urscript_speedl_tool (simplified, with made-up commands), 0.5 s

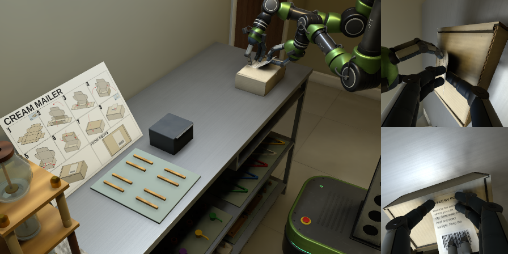R 281 803 1589, 0 100 0, 73 0 68, 36, tips 0 -26 145, 12 27 147, -12 26 147. L 347 780 1547, -67 60 44, 50 80 -33, 0, tips 0 9 146, 12 -6 146, -12 -7 145. Base. Camera 891, 0 59 80, 100 0 0

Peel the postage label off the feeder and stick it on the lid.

right: speedl(in_tool([0.000, 0.000, 0.000, 0.00, 0.00, 0.00]), a=5)
right: rq_move(180)
right: set_thumb([0.000, -0.002, 0.001])
right: set_index([0.000, 0.000, 0.000])
right: set_middle([0.000, 0.000, 0.000])
left: speedl(in_tool([0.000, 0.000, 0.000, 0.00, 0.00, 0.00]), a=5)
left: rq_move(157)
left: set_thumb([0.000, 0.062, -0.005])
left: set_index([0.000, -0.052, 0.000])
left: set_middle([0.000, -0.054, 0.002])
set_base([0.000, 0.000, 0.000])
